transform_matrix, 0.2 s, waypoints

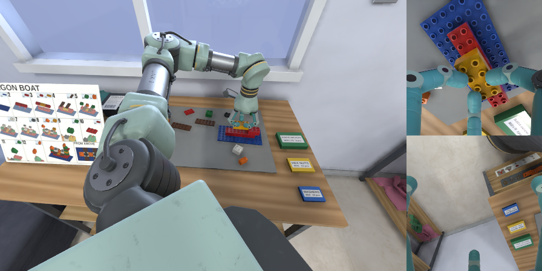R 425 -153 314, 0 0 -100, 0 100 0, 142, tips 0 -82 147, 71 41 147, -71 41 147. L 461 426 79, 0 1 -100, 63 78 0, 22, tips 0 23 133, 14 -9 133, -15 -9 132. Base. Head 59 46. Camera 66 71 542, 35 60 -72, 86 -51 0
right matrix: -1.000 -0.001 -0.002 0.425 -0.001 1.000 -0.001 -0.153 0.002 -0.001 -1.000 0.314; gripper: 0.142; thumb: 0.000 -0.082 0.147; index: 0.071 0.041 0.147; middle: -0.071 0.041 0.147
left matrix: -0.775 0.631 -0.003 0.461 0.631 0.775 0.006 0.426 0.006 0.003 -1.000 0.079; gripper: 0.022; thumb: 0.000 0.023 0.133; index: 0.014 -0.009 0.133; middle: -0.015 -0.009 0.132
base: 0.000 0.000 0.000
head: 1.035 0.802

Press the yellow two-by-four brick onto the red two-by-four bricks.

right matrix: -1.000 0.000 -0.003 0.425 0.000 1.000 -0.001 -0.153 0.003 -0.001 -1.000 0.314
left matrix: -0.767 0.641 -0.005 0.461 0.641 0.767 0.011 0.424 0.011 0.005 -1.000 0.069; gripper: 0.008; thumb: 0.000 0.017 0.130; index: 0.007 -0.004 0.128; middle: -0.009 -0.005 0.128
